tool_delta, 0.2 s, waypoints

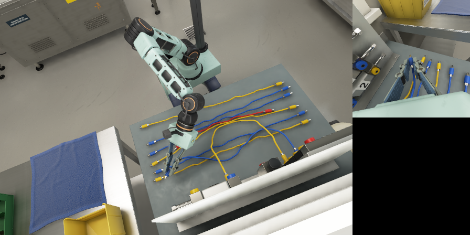R -184 828 195, -42 64 -64, -84 0 55, 13. Camera 934, -17 88 44, 98 19 0

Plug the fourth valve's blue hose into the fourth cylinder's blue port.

R499494487514500488487
